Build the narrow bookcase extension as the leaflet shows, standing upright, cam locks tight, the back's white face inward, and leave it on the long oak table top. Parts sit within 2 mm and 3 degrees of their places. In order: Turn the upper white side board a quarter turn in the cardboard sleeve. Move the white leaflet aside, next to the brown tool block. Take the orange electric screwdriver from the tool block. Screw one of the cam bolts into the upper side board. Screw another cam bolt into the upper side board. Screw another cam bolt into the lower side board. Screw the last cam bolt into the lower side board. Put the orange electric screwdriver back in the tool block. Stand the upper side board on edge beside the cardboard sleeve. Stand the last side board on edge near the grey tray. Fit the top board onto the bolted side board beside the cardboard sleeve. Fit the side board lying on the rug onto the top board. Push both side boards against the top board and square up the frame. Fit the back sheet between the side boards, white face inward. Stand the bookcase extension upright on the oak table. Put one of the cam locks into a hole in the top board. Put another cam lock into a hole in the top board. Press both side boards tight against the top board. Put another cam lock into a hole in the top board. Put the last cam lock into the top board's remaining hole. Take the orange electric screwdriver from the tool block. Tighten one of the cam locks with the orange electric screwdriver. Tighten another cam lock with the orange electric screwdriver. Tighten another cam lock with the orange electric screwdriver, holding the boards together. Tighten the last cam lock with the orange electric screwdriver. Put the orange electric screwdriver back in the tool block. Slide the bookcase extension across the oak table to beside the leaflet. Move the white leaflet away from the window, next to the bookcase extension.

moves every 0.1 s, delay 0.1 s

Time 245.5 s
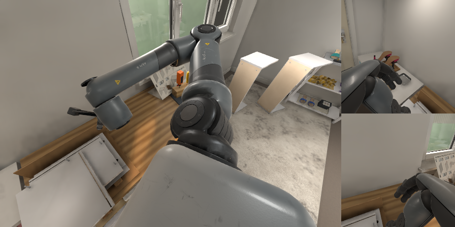C549 R432599325443582495492500600050t517514624i527580625m506581624r484581621e528539354 L377588243473571565592500538049t517486624i527420625m506420625r484419621e418535135 E436549

R498501498 L499502498 B499500475
Re499495500 B500500484
R499501500e496486498 L500501499 B500500493
L500501499
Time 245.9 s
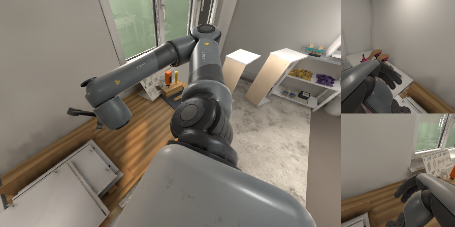C549 R432599325443582496492500600050t517514624i527580625m506581624r484581621e528539355 L377588243473571565592500538049t517486624i527420625m506420625r484419621e418535136 E436549

hold
hold
hold
hold
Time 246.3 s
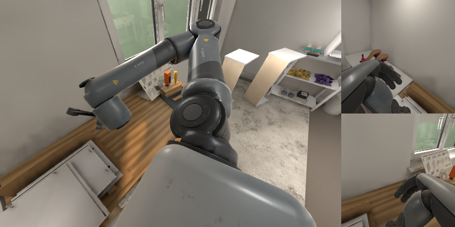C549 R431599325443582496492500600050t517514624i527580625m506581624r484581621e527536354 L377588243473571566592500538049t517486624i527420625m506420625r484419621e419535136 E436549

E501500
E512501
E536503
E567506
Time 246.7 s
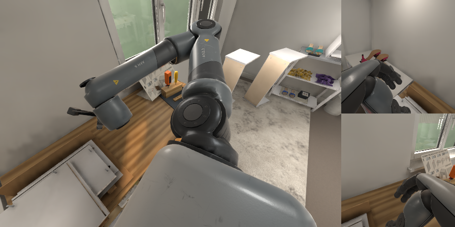C549 R432599326443582496493500600050t517514624i527580625m506581624r484581621e528536354 L377588244474571566593500537049t517486624i527420625m506420625r484419621e418535137 E436549

E598509
E624511
E644513
E655514
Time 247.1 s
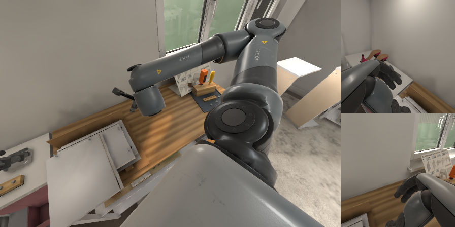C551 R471598345445582517529500596050t517514624i527580625m506581624r484581621e570536337 L390587288499571571600500502049t517486624i527420625m506420625r484419621e390534173 E457551

E656514
E647513
E630512
E605509
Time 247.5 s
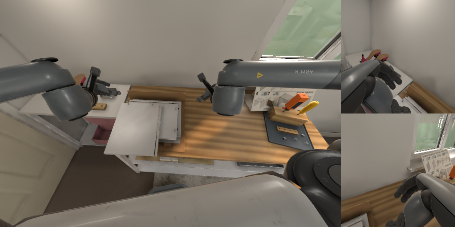C555 R549597340468582547582500557050t517514624i527580625m506581624r484581621e622534272 L450586346543571556579500439049t517486624i527420625m506420625r484419621e378533256 E495555

E573507
hold
hold
hold
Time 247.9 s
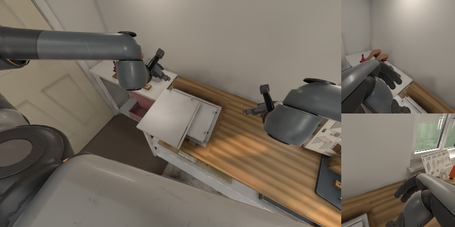C557 R585597316487582556597500523050t517514624i527580625m506581624r484581621e628534226 L496586357561571536552500414049t517486624i527420625m506420625r484419621e396532300 E517557

hold
hold
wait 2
L497508502497499499500
L493516504494499497500
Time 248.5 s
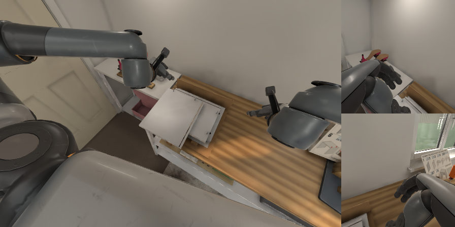C557 R587597314488582556598500521050t517514624i527580625m506581624r484581621e628534223 L498586357561571535550500413049t517486624i527420625m506420625r484419621e397532302 E518557

L489523506490499496500
L485529508487498495500
L483533509485497494500
L483536510484497494500
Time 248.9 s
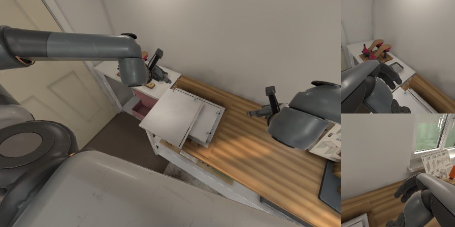C557 R587597314488582556598500521050t517514624i527580625m506581624r484581621e628534224 L494595360565571526551485415049t517486624i527420625m506420625r484419621e395534300 E518557

L483536510484498494500
L482537510484498494500
L482537510484497494500
L482538509484497494500
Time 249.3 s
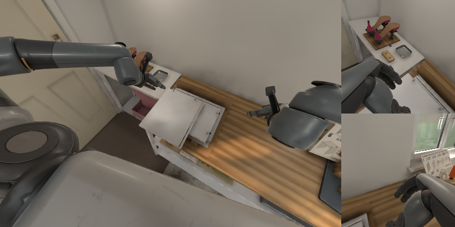C557 R587597314488582556598500521050t517514624i527580625m506581624r484581621e628534223 L487610363571570512552460424049t517486624i527420625m506420625r484419621e394537299 E518557

L482538509484497494500
L482537510484497494500
L483537510485497494500
L483538510485497494500
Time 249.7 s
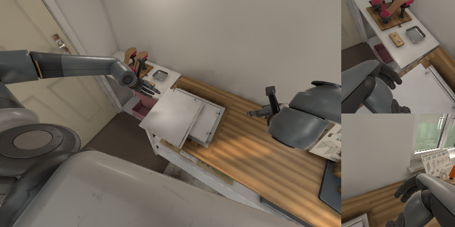C557 R587597314488582556598500521050t517514624i527580625m506581624r484581621e628534223 L479626367577564499550438439049t517486624i527420625m506420625r484419621e394543301 E518557

L482538509484497494500
L482538509484497493500e506524507
L483537509484497493500
L484537509485498494500
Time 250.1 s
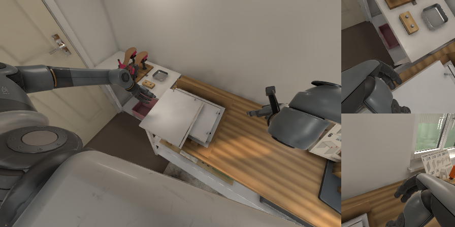C557 R587597314488582556598500521050t517514624i527580625m506581624r484581621e628534223 L471642371583555488546421458049t517486624i527420625m506420625r484419621e397554304 E518557

L489535507487498495500
L496532503490498497500
L503524500
L506516498499499500500
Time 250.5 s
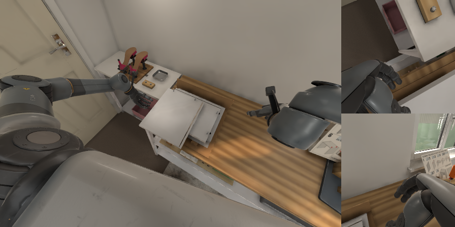C557 R587597314488582556598500521050t517514624i527580625m506581624r484581621e628534223 L467656373587544480540411477049t517486624i527420625m506420625r484419621e403567308 E518557

L504509498
hold
hold
hold
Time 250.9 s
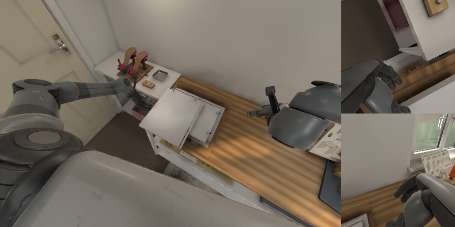C557 R587597314488582556598500521050t517514624i527580625m506581624r484581621e628534224 L469661373588544480540411478049t517486624i527420625m506420625r484419621e404570308 E518557

L508500497t500498500i500502500m500502500r500503500
L517500493t500494500i500503500r501506500
L521501492t500497500i500502500m500502500r500502500
L522501491t500495500i500505500m500505500r500505500
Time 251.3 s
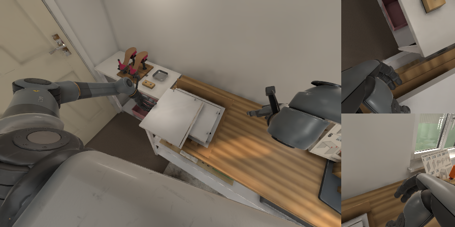C557 R587597314488582556598500521050t517514624i527580625m506581624r484581621e628534223 L473660371588544480540411478044t517483624i526422625m506422625r485423621e404570309 E518557

L520501492t500496500m500505500r500504500
L516501494i500505500m500505500
L509501496t500493499i500503500m500502500
L503501498t500499500m500501500
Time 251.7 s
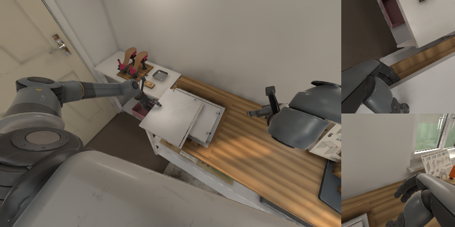C557 R587597314488582556598500521050t517514624i527580625m506581624r484581621e628534223 L481660368588544480540411478035t517479624i526427625m506427625r485427621e406570310 E518557

Lt500495499i500503499m500502499
Lt499500500i500502500m500503500r500503500
Lt500497500i500504500m500505500r500505500
Lt500498501r500505500
Lt500497500i500504500m500505500r500501500
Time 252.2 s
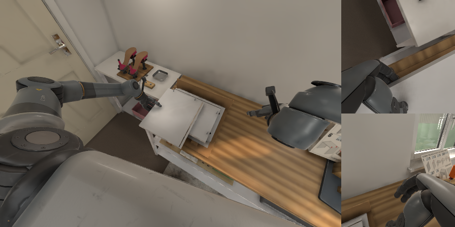C557 R587597314488582556598500521050t517514624i527580625m506581624r484581621e628534223 L481660368588544480540411478028t517475623i526430624m506430624r485429621e406570310 E518557

Lt500497500i500504500m500505500
Lt500496500i500504500m500505500
Li500504500m500505500
Lt500501500i500499500m500506500
